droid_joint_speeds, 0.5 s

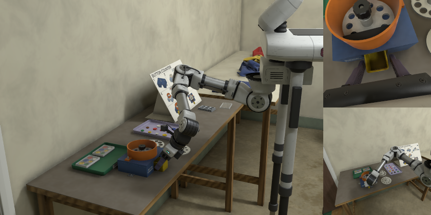R joints 10 106 -104 120 -110 90 128, 644 274 28, 54 -17 -83, -29 -96 1, 63. Torso joints 560. Base. Camera 363 1716 781, 18 -93 -32, -98 -18 -3

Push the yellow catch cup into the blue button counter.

[0.01, 0.13, 0.21, 0.05, 0.21, 0.11, -0.02, 0.00, 0.000, 0.000, 0.000, 0.000]
